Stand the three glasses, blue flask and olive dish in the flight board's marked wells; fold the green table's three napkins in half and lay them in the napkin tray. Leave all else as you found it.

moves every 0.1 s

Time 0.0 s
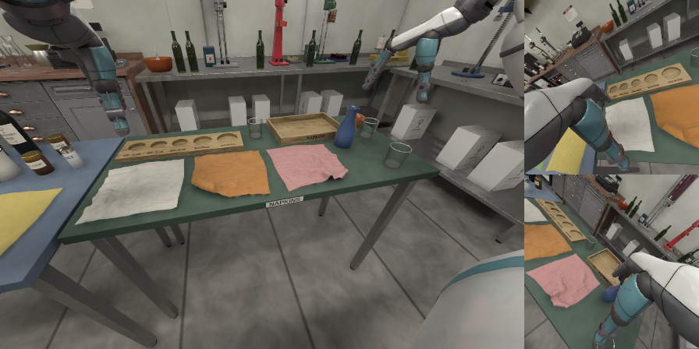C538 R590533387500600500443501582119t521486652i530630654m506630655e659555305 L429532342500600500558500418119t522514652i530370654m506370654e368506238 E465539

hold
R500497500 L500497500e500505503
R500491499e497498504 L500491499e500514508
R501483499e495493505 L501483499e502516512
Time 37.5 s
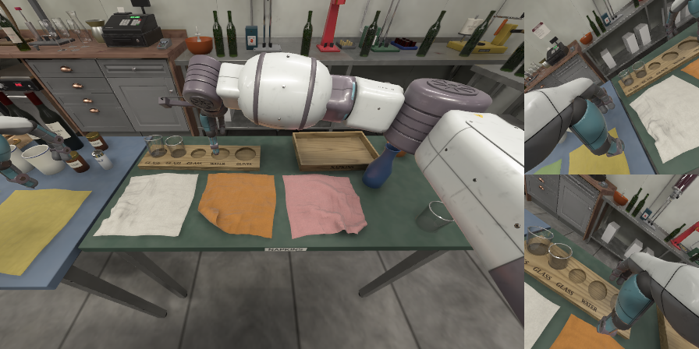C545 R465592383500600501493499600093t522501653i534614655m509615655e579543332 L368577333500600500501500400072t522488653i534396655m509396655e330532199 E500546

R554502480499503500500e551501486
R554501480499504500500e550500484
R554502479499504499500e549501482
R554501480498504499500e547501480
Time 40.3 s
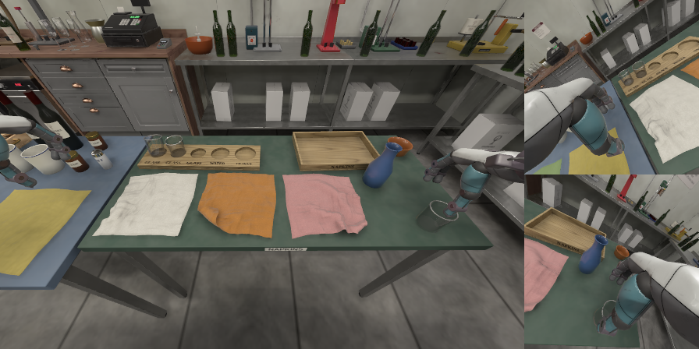C545 R619593327499600500527500596093t522501653i534614655m509615655e674533206 L368576333500600500501500400072t522488653i534396655m509396655e330532199 E500546

R530513489
R515517494
R504513499
hold
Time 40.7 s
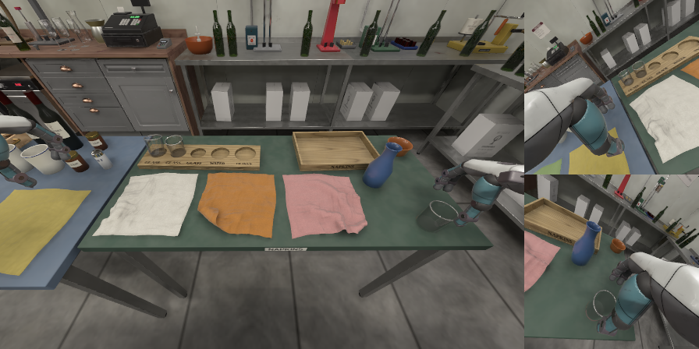C545 R625598325500600500528500596093t522501653i534614655m509615655e674532198 L368576333500600500501500400072t522488653i534396655m509396655e330532199 E500546

hold
hold
R500508499t500501500i500498500m500499500
R500517498t500504500i500495500m500495500
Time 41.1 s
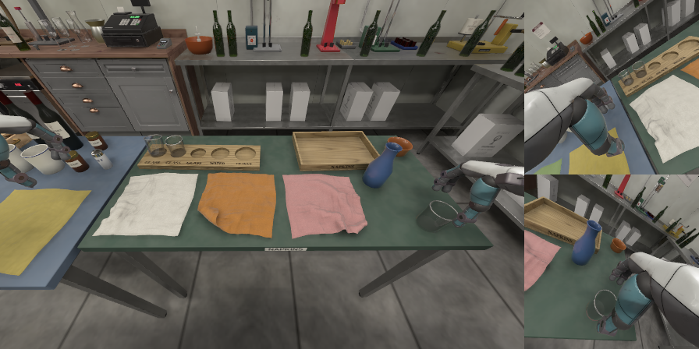C545 R625600325500600500528500596091t522502653i534613654m509614655e674532198 L368576333500600500501500400072t522488653i534396655m509396655e330532200 E500546

R500525498i500494500e501504500
R500526499t500504500i500494500m500495500
R500523500t500504500i500495500m500495500
R500520499t500504500i500495500m500495500
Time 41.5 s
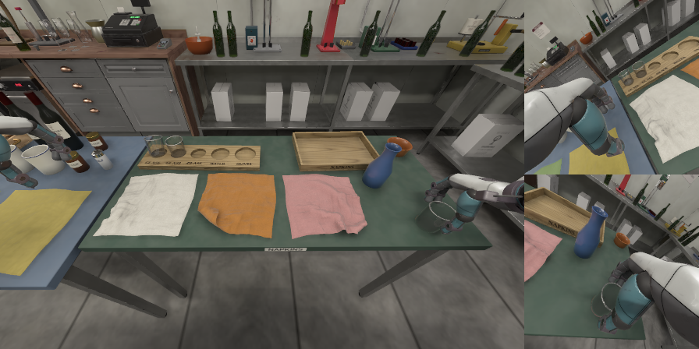C545 R625611325500600500528500596079t522507653i534605654m509607655e674533199 L368577333500600500501500400072t522488653i534396655m509396655e330532200 E500546

R500511500t500504500i500495500m500495500
Rt500504500i500495500m500495500
Rt500504500i500495500m500495500
Rt500504500i500495500m501495500
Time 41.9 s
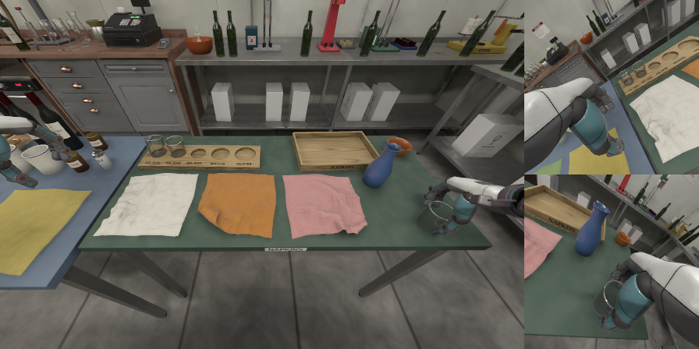C545 R625613325500600500528500596068t522511653i534599654m509601655e674533200 L368577333500600500501500400072t522488653i534396655m509396655e330532200 E500546

Rt500504500i500495500m501495500
Rt500504500i500495500m500495500
Rt500504500i500495500m500494500
Rt500504500i500495500m500494500
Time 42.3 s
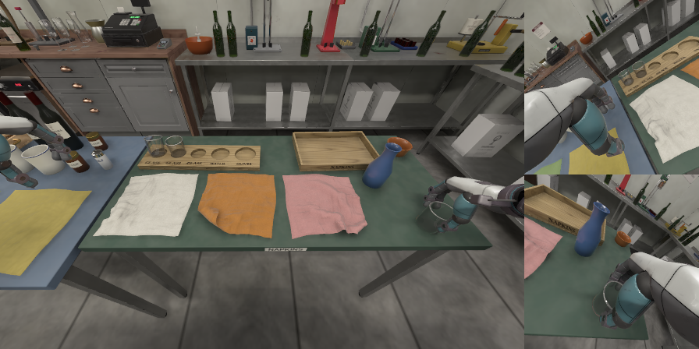C545 R625613325500600500528500596058t522515653i534594655m509595655e674533200 L368577333500600500501500400072t522488653i534396655m509396655e330532200 E500546

Rt500505500i499500500m500494500
Rt500504500i500499500m500498499
Rt500512499i499495499m500495498
Rt501520497i499490498m499492497
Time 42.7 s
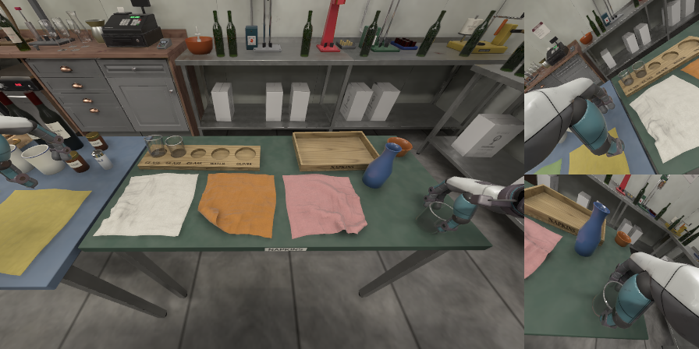C545 R625613325500600500528500596056t522517653i534593654m509593654e674533200 L368577333500600500501500400072t522488653i534396655m509396655e330532200 E500546

R500499500t501522497i499489498m499490497
R500490500t501523496i499488498m500488497
R499479501
R490468504
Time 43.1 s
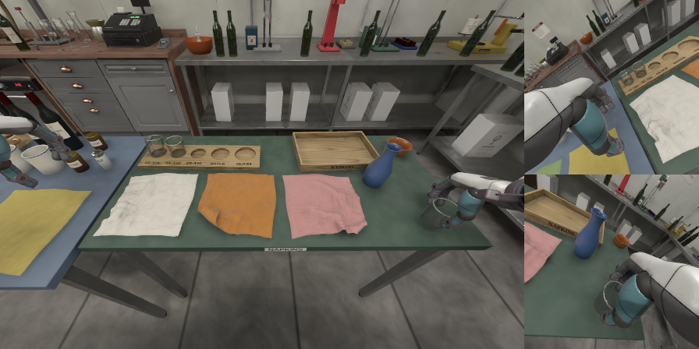C545 R625607325500600500528500596054t522518653i534592654m509593654e674533199 L368577333500600500501500400072t522488653i534396655m509396655e330532200 E500546

R479464509500499500500t501522497
R464473515500498500500
R453488520500497500500
R447498523499496500500
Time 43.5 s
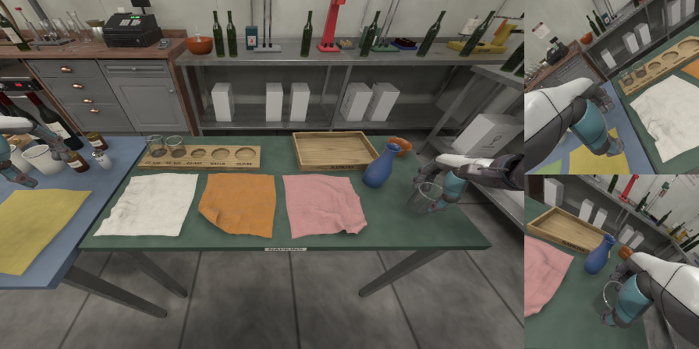C545 R609598331500600500525500597054t522518653i534592654m509593654e675534211 L368577333500600500501500400072t522488653i534396655m509396655e330532200 E500546

R447500523499496500500
R447500522500496500500
R447500521500497500500e492508563
R447499522500497500500
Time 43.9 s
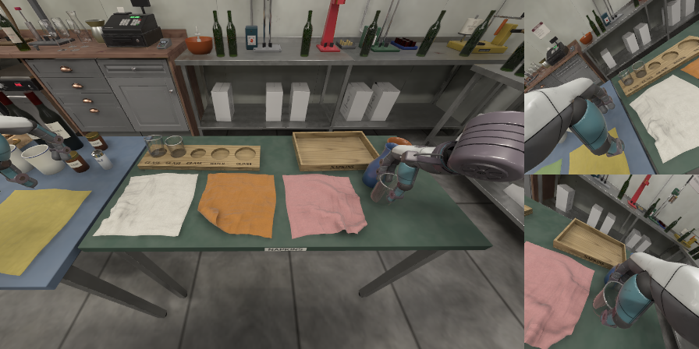C545 R588598340500600500520500598054t522518653i534592654m509593654e673539236 L368576333500600500501500400072t522488653i534396655m509396655e330532200 E500546

R447499522500496500500
R446501522500496500500
R447500522500497500500
R447499522500497501500e472505560
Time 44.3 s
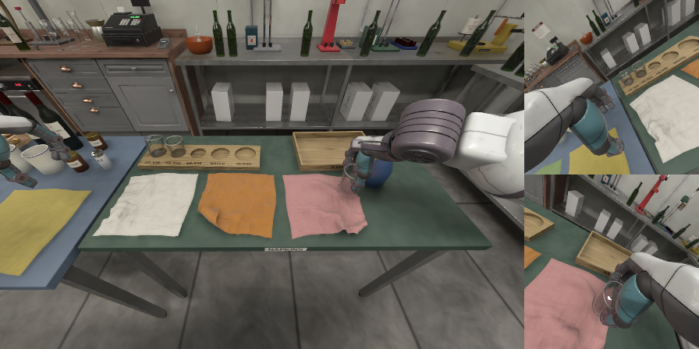C545 R565598349500600499516501599054t522518653i534592654m509593654e664542262 L368576333500600500501500400072t522488653i534396655m509396655e330532200 E500546

R447500522501496501500e470503556
R447500522501496500500e467503555
R447500521500496500500e464505553
R447499522500496500500e462504550
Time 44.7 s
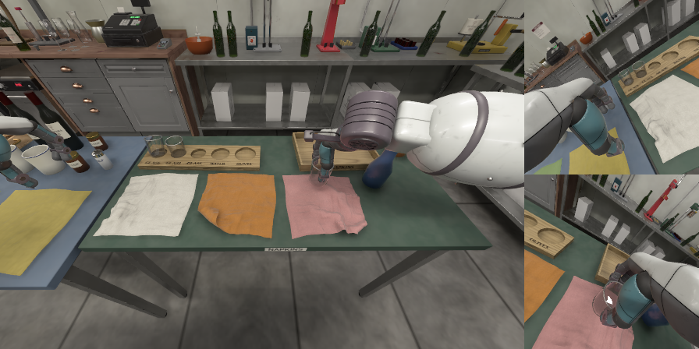C545 R544598358500600499510501599054t522518653i534592654m509593654e651544285 L368577333500600500501500400072t522488653i534396655m509396655e330532200 E500546

R447500522501497500500e461504547
R447500522501497500500e460503544
R447500522501497501500e457503541
R447499522500496501500e458502537
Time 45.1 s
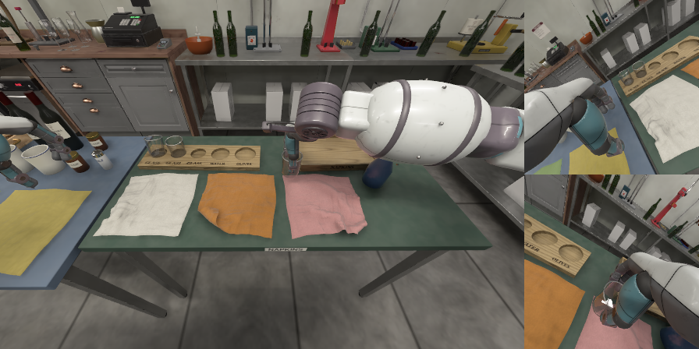C545 R524598366500600500506500600054t522518653i534592654m509593654e634545304 L368577333500600500501500400072t522488653i534396655m509396655e330532200 E500546

R448500521500496500500e455503535
R448499522501497500500e453501533
R447500522501497500500e453502530
R447500522501496501500e452502527
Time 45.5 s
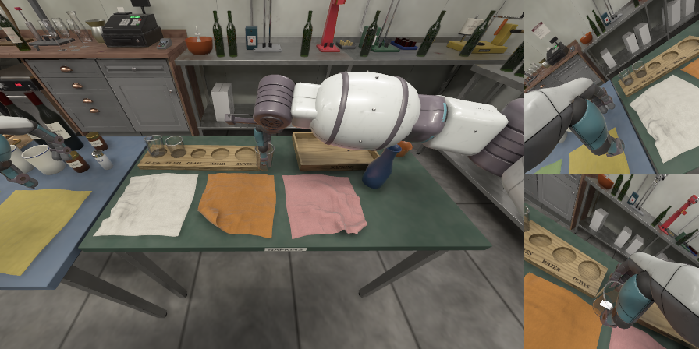C545 R500598376500600499501501600054t522518653i534592654m509593654e615546318 L368577333500600500501500400072t522488653i534396655m509396655e330532200 E500546

R447500522501496501500e453502524
R448500522501497501500e452501522
R448499521501497500500e450500520
R447499522501496500500e451500517
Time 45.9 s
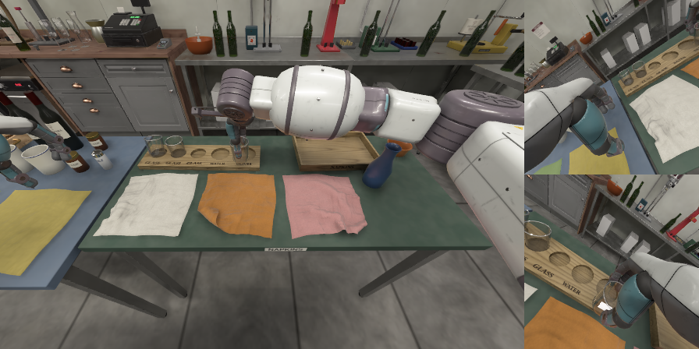C545 R481598383500600499497501600054t522518653i534592654m509593654e594546327 L368577333500600500501500400072t522488653i534396655m509396655e330532200 E500546

R447499522501496501500e449500515
R448500522501497501500e448500513
R448499522501497501500e449501510
R447499523501497501500e447499508
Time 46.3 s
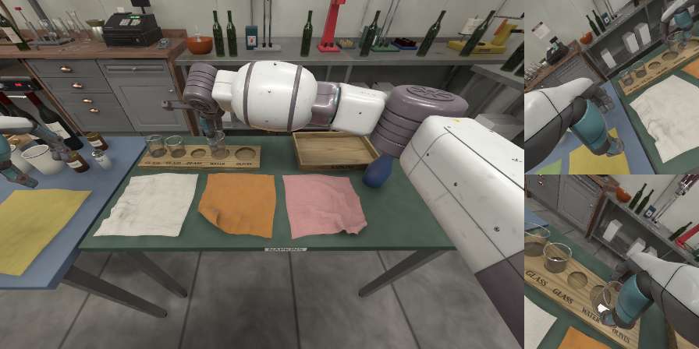C545 R456598393500600499491501600054t522518653i534591654m509593654e573546332 L368577333500600500501500400072t522488653i534396655m509396655e330532200 E500546

R448500523501496501500e446499506
R451504521e449501503
R456507519502497501500e453503501
R471513513
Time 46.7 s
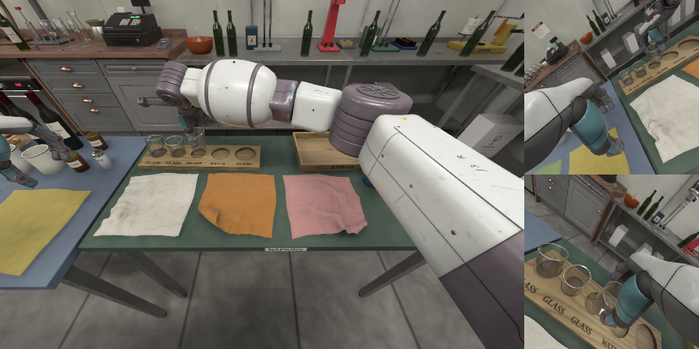C545 R436600401500600499487501599054t522518653i534592654m509593654e551546334 L368577333500600500501500400072t522488653i534396655m509396655e330532200 E500546

R487516507
R498513503
hold
hold
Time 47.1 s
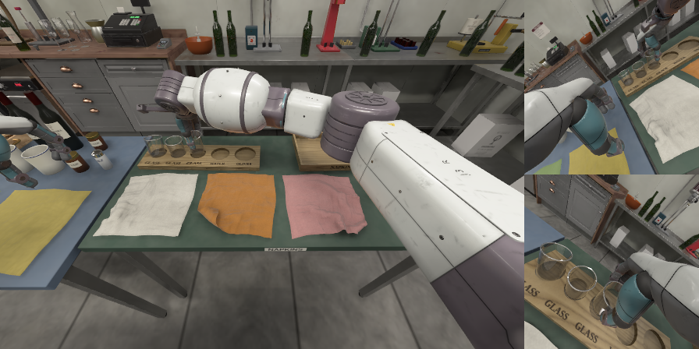C545 R434605402499600500487500599054t522518653i534591654m509593654e547549333 L368577333500600500501500400072t522488653i534396655m509396655e330532199 E500546

R501499500500500500500
hold
R500500500
R500502499
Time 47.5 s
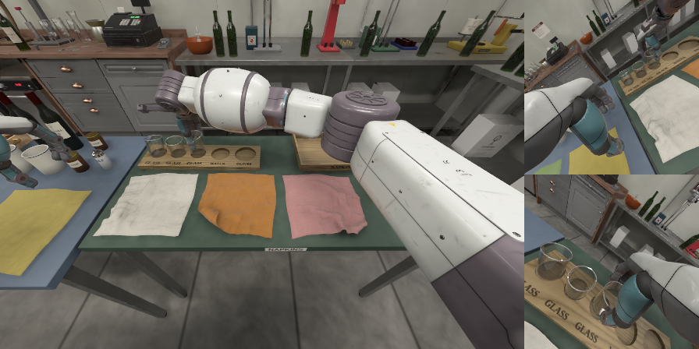C545 R434605402499600500487500599054t522518653i534591654m509593654e547549333 L368577333500600500501500400072t522488653i534396655m509396655e330532200 E500546

R500504499
R500506498
R500506498
R500506499
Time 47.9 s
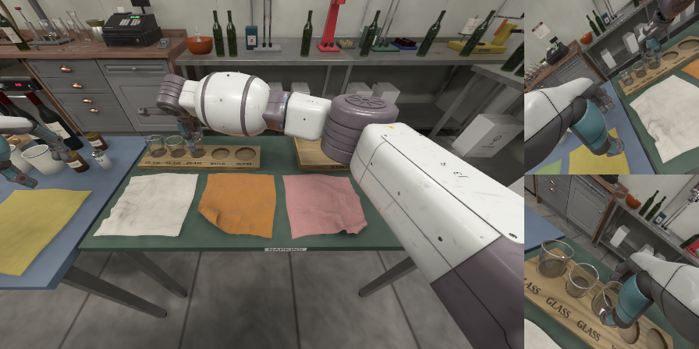C545 R434607401499600500487500599054t522518653i534591654m509593654e547550333 L368577333500600500501500400072t522488653i534396655m509396655e330532199 E500546

R500505500
R500506500
R500506499
R500506499
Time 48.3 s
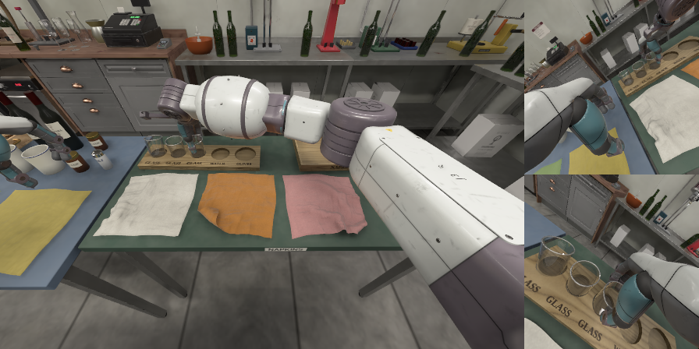C545 R434609401499600500487500599054t522518653i534591654m509593654e547551333 L368577333500600500501500400072t522488653i534396655m509396655e330532199 E500546

R500506500
R500506500
R500506500
R500500500
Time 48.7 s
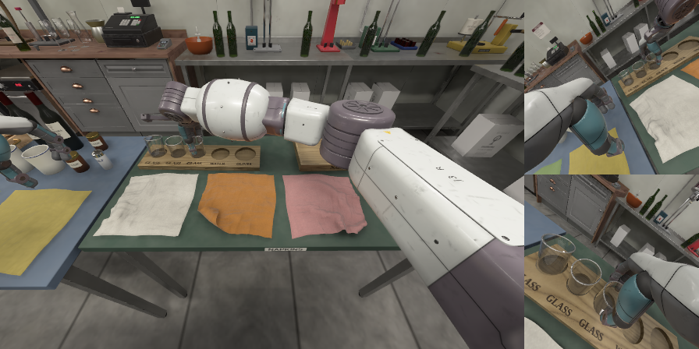C545 R434611402499600500487500599054t522518653i534592654m509593654e547553333 L368577333500600500501500400072t522488653i534396655m509396655e330532200 E500546

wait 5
Rt501517498i499492499m500492499
Rt500506500i500497500m500497500
Rt500499500i500501500m500500499
Rm500500499
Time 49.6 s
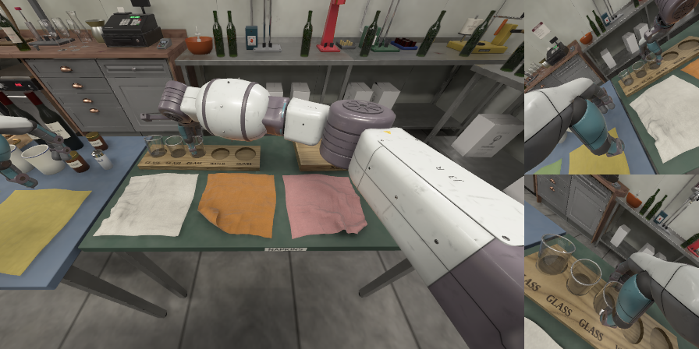C545 R434611401499600500487500599057t522516653i534593655m509594654e547552333 L368577333500600500501500400072t522488653i534396655m509396655e330532200 E500546

Ri500501500m500501500
Rt500499500m500501500
Rt500497500i500503500m500503500
Rt500494500i499509500m500508500
Rt500494500i499511500m500510500
Rt500498500i499507500m500507500
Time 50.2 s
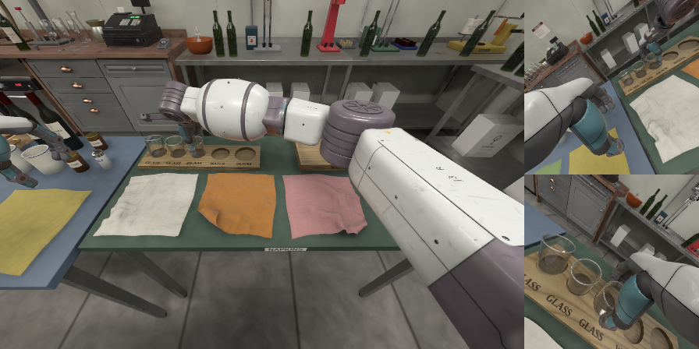C545 R434611401499600500487500599070t521511653i534601655m509602654e547553333 L368577333500600500501500400072t522488653i534396655m509396655e330532200 E500546

Rt500501500m500502500
hold
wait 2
R500490500t500497500i500503500m500504500
R502479500t500496500i500504500
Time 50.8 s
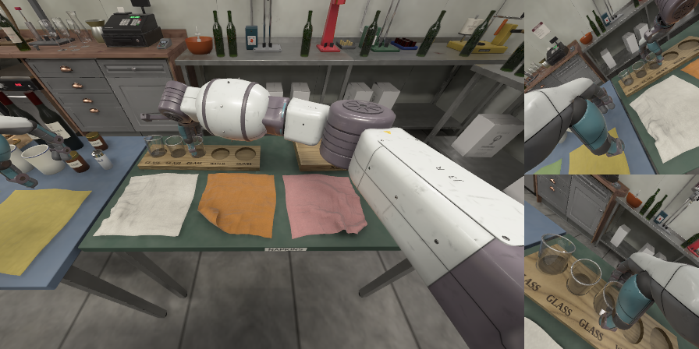C545 R434611401499600500487500599072t521512653i533604655m509604654e547552333 L368577333500600500501500400072t522488653i534396655m509396655e330532200 E500546

R512469498t500497500
R524468494500501500500e524483503
R539475492500502500500e541485501
R551485490499503500500e550491499
